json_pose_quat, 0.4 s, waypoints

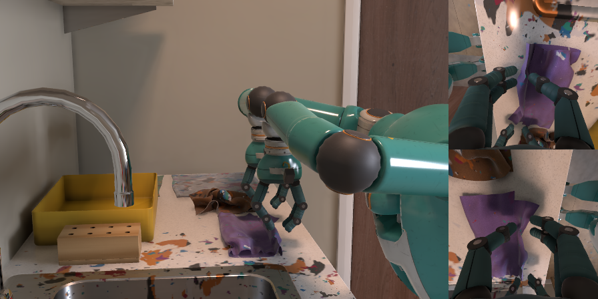R 405 -77 52, -4 0 -100, -100 -1 4, 21, tips 0 -19 145, 12 19 146, -12 18 146. L 409 88 53, 0 0 -100, 100 0 0, 18, tips 0 18 145, 12 -18 146, -12 -17 146. Base. Camera 637 1159 412, -11 -98 -18, -99 11 -1
{"right": {"position": [0.405, -0.077, 0.052], "rotation": [0.016, 0.710, -0.704, -0.014], "gripper": 0.021, "thumb": [0.000, -0.019, 0.145], "index": [0.012, 0.019, 0.146], "middle": [-0.012, 0.018, 0.146]}, "left": {"position": [0.409, 0.088, 0.053], "rotation": [0.000, -0.707, -0.707, 0.000], "gripper": 0.018, "thumb": [0.000, 0.018, 0.145], "index": [0.012, -0.018, 0.146], "middle": [-0.012, -0.017, 0.146]}, "base": [0.000, 0.000, 0.000]}

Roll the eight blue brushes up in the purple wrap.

{"right": {"position": [0.406, -0.065, 0.041], "rotation": [0.005, 0.711, -0.704, -0.003], "gripper": 0.020, "thumb": [0.000, -0.019, 0.146], "index": [0.012, 0.018, 0.147], "middle": [-0.012, 0.018, 0.147]}, "left": {"position": [0.406, 0.088, 0.040], "gripper": 0.020, "thumb": [0.000, 0.019, 0.146], "index": [0.012, -0.018, 0.147], "middle": [-0.012, -0.018, 0.146]}}
